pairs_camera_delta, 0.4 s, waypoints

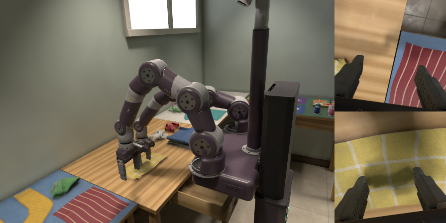R -133 283 1284, 6 95 32, -57 30 -77, 70. L -164 269 995, 6 94 32, -54 31 -79, 80. Base. Camera 1485, -7 -94 -32

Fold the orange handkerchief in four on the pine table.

R: position x=+2 y=+20 z=+9 | L: position x=+0 y=+0 z=+0 | base forward=+0 left=+0 turn_left=+0.0
